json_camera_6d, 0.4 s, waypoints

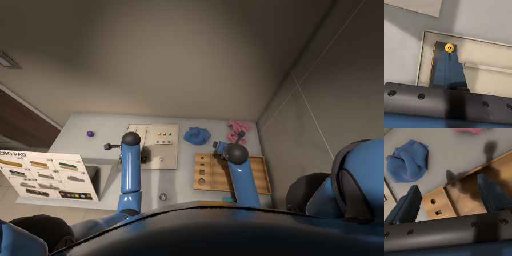R 163 103 739, 2 4 100, 92 39 -3, 94. L -378 158 810, -48 47 74, 0 -84 54, 2. Base. Camera 840, 0 -54 -84
{"right": {"position": [0.163, 0.103, 0.739], "rotation": [0.389, -0.921, 0.034, 0.921, 0.388, -0.031], "gripper": 0.094}, "left": {"position": [-0.378, 0.158, 0.810], "rotation": [-0.875, -0.262, -0.407, 0.003, -0.844, 0.537], "gripper": 0.002}, "base": [0.000, 0.000, 0.000]}

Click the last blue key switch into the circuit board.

{"right": {"position": [0.163, 0.103, 0.739], "rotation": [0.386, -0.921, 0.041, 0.922, 0.385, -0.031], "gripper": 0.094}, "left": {"position": [-0.384, 0.166, 0.813], "rotation": [-0.874, -0.265, -0.407, 0.005, -0.843, 0.538], "gripper": 0.001}, "base": [0.000, 0.000, 0.000]}
